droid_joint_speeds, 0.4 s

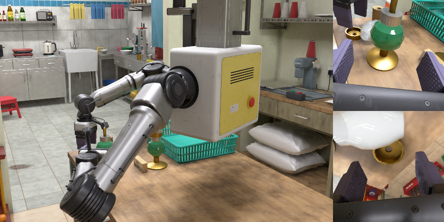R joints 87 -7 -110 60 -82 71 45, 561 108 886, 0 0 -100, -35 94 0, 72. L joints -13 57 -21 128 132 -12 91, 373 202 923, 58 -81 -7, -81 -59 0, 94. Torso joints 336. Base. Camera -612 1037 1400, 60 -76 -25, -78 -62 0

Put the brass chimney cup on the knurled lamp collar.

[-0.04, -0.02, -0.01, -0.04, -0.02, -0.02, -0.10, 0.23, -0.01, 0.00, 0.01, 0.00, 0.00, 0.00, 0.00, 0.00, 0.000, 0.000, 0.000, 0.000]
